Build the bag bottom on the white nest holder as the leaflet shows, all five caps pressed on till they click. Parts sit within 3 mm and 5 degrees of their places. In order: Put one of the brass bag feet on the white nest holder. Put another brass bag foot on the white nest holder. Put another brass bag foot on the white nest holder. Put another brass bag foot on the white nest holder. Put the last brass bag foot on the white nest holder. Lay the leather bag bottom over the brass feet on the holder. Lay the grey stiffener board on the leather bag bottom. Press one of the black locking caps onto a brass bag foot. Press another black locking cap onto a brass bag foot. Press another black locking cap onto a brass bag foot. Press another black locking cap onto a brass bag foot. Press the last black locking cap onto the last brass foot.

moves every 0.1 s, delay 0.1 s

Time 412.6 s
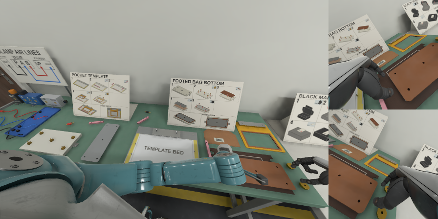C541 R641623299470595507516497599025t515519624i515574625m506543575e618578210 L569623310530595498482503402025t515481625i515426625m506456574e480602289 E528541

R500501500
hold
hold
hold
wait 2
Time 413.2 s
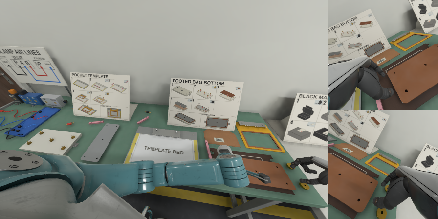C541 R642624299470595507515498599025t515519624i515574625m506543575e618578210 L569624310531595498485502401025t515481625i515426625m506456574e481601289 E528541

hold
L500500501
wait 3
R498507500 L500506499e498499505
R497513501 L500512499e496498509
R497515501 L500514500e496498509
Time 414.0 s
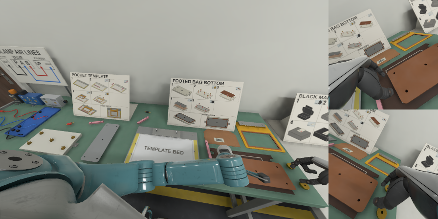C541 R641625299470595507515497599025t515519624i515574625m506543575e618578210 L569625310531595498485502401025t515481625i515426625m506456574e480601290 E528541

R499513500 L501512500e497498506
R499510500500499500500 L500510499e498498505
R500508500 L500508500e498498506
R500507500 L500507500e499498506
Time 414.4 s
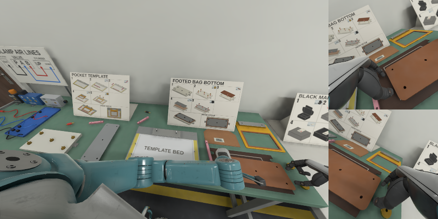C541 R641630299470595507515498599025t515519624i515574625m506543575e617580211 L570630310531595498485502401025t515481625i515426625m506456574e479600293 E528541

R500506500 L501505500e500497506
R497503500 L503503499e502496505
R495501501 L505501499e504495505
R494500501 L505500499e505494505
